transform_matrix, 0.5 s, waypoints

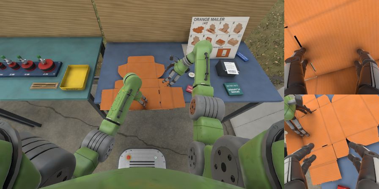R 579 -164 909, 3 50 -86, 96 -26 -12, 91, tips 18 -53 147, 18 53 147, -18 53 147, -18 -53 147. L 463 46 794, 9 0 -100, -32 -95 -3, 126, tips 18 74 146, 18 -75 146, -18 -75 146, -18 73 147. Base. Head 0 60. Camera 96 0 1519, 50 0 -87, 0 -100 0
right matrix: 0.281 0.959 0.031 0.579 0.826 -0.258 0.502 -0.164 0.489 -0.116 -0.864 0.909; gripper: 0.091; thumb: 0.018 -0.053 0.147; index: 0.018 0.053 0.147; middle: -0.018 0.053 0.147; ring: -0.018 -0.053 0.147
left matrix: 0.944 -0.317 0.095 0.463 -0.318 -0.948 -0.003 0.046 0.091 -0.027 -0.995 0.794; gripper: 0.126; thumb: 0.018 0.074 0.146; index: 0.018 -0.075 0.146; middle: -0.018 -0.075 0.146; ring: -0.018 0.073 0.147
base: 0.000 0.000 0.000
head: 0.000 1.048

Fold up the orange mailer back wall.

right matrix: 0.743 0.663 0.094 0.599 0.440 -0.589 0.678 -0.185 0.504 -0.462 -0.729 0.899; gripper: 0.090; thumb: 0.018 -0.053 0.146; index: 0.018 0.053 0.146; middle: -0.018 0.053 0.146; ring: -0.018 -0.053 0.146
left matrix: 0.921 -0.310 0.238 0.462 -0.320 -0.947 0.004 0.047 0.224 -0.080 -0.971 0.783; thumb: 0.018 0.073 0.146; index: 0.018 -0.073 0.146; middle: -0.018 -0.074 0.146; ring: -0.018 0.075 0.147
base: 0.000 0.001 0.000
head: 0.002 1.047
